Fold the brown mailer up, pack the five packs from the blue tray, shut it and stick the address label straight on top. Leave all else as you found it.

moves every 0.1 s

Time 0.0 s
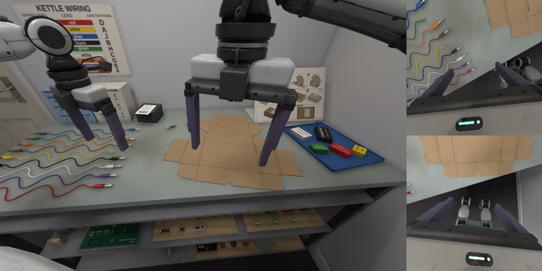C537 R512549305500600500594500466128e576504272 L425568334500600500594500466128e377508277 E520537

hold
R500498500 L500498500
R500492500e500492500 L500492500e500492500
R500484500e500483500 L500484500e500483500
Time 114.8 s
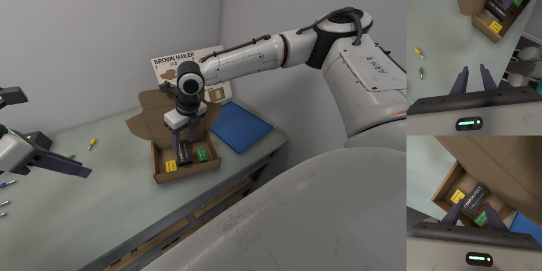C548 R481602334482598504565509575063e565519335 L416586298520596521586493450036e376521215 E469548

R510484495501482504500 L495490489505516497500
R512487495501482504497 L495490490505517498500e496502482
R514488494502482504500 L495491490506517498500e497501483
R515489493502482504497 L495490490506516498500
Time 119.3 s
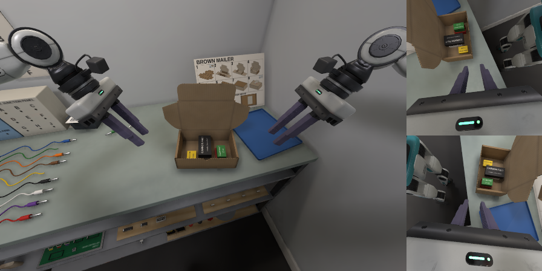C546 R561579323456590503506500600036e629524257 L460579329544590498494500400036e378527277 E504546

E581495
hold
hold
hold
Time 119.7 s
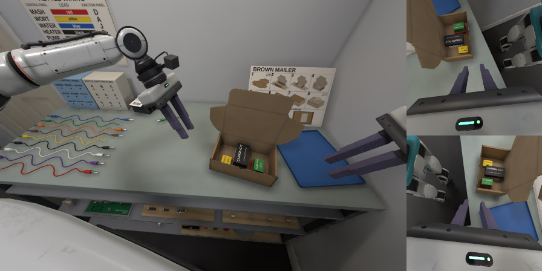C545 R583579302459590515533500594036e631524220 L488579336541590486467500406036e395527308 E519545

hold
hold
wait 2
R507500520 L507500521
R514501541 L513501541
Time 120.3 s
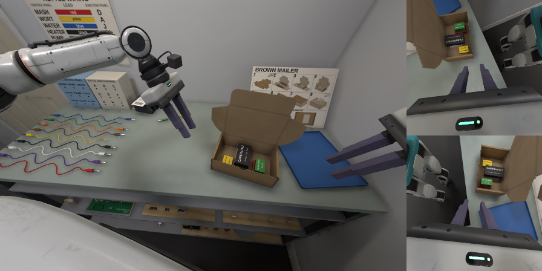C545 R585579305459590515534500594036e630524223 L489579340541590486466501406036e398527311 E520545

R517503550499500500500 L516503550499500500500
R517503549e483497545 L516502550e537498520
R516501548500500500500e479497546 L516500548e541497518
R516502548e475500547 L517501547e546499517
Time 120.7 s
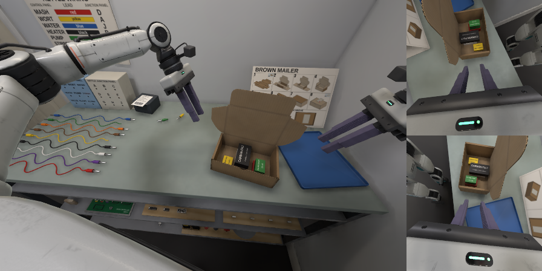C545 R592579326458590514533501594036e623523242 L496579360541590484466499406036e414527320 E520545

R509509546 L521509542500499501500e550503514
R499517541 L525517532e548507510
R485527529 L529527513e534511506
R476532516 L529532498501500500500
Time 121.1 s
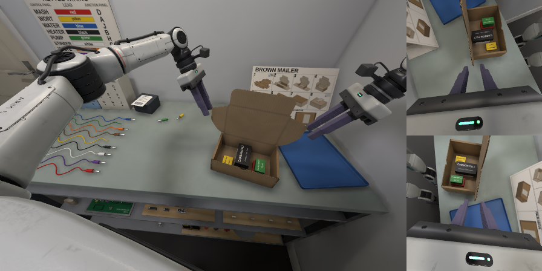C545 R591586343458590513533502594036e611527259 L506586373541590483466498406036e434530324 E520545

R482521507 L518521494
R493507502500500500500 L506507497
hold
L500500500
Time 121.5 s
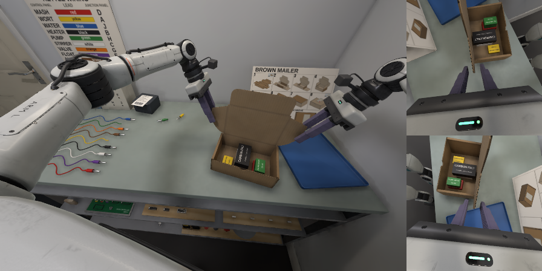C545 R587592345458590513533502594036e610529261 L511592372541590484466498406036e436532325 E520545

hold
R501500500500500500464 L501500500500500500464
L500500500
hold
